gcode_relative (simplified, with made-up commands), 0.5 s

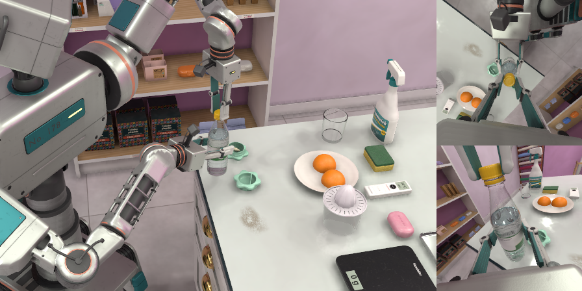R 420 348 125, 17 92 -34, 98 -18 0, 57. L 418 344 255, 0 -1 -100, -93 36 0, 30. Camera 1121 -798 1216, -41 66 -63, 84 54 2

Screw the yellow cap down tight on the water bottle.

T1 G91 G1 X-0.5 Y-0.2 Z0.2 A0.0 B0.0 C0.0 S52.7
T2 G91 G1 X-0.8 Y-0.1 Z-0.3 A0.0 B0.1 C-4.3 S14.5
